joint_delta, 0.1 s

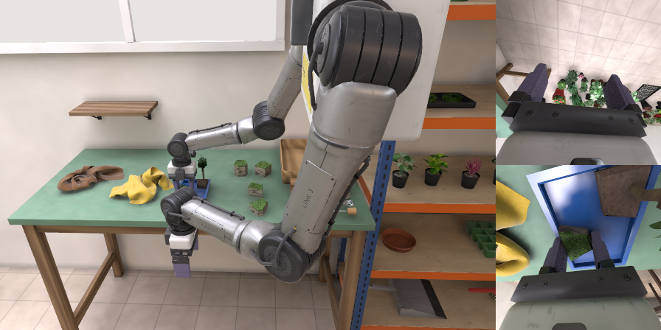R joints 17 26 -13 63 29 -77 -92, 478 -411 37, 0 0 -100, -100 -2 0, 42. L joints 8 -7 -35 79 -1 -89 36, 379 -17 54, 0 0 -100, 0 100 0, 94. Torso joints 571. Base. Camera 157 697 710, 7 -89 -46, -100 -6 -2

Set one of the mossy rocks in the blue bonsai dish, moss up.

R500500500500500500500510
